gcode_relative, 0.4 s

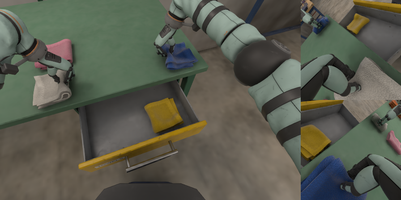R 647 -63 853, 8 -27 -96, -28 92 -28, 5, tips 14 24 105, 18 41 105, 5 42 105. L 513 296 853, -10 26 -96, -34 90 28, 5, tips 12 -23 105, 18 -40 105, 4 -42 106. Base. Head 0 45. Camera 198 2 1253, 52 0 -86, 0 -100 0

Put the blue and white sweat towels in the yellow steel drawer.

T1 G91 G1 X2.9 Y-9.9 Z31.0 A-2.8 B-0.8 C0.0 S0.0
T1 M100 (index) -0.4 -1.0 -0.8
T1 M100 (middle) 0.4 -1.1 -0.1
T2 G91 G1 X-3.6 Y10.1 Z31.0 A2.7 B0.9 C0.0 S0.0
T2 M100 (middle) 0.4 1.1 0.3
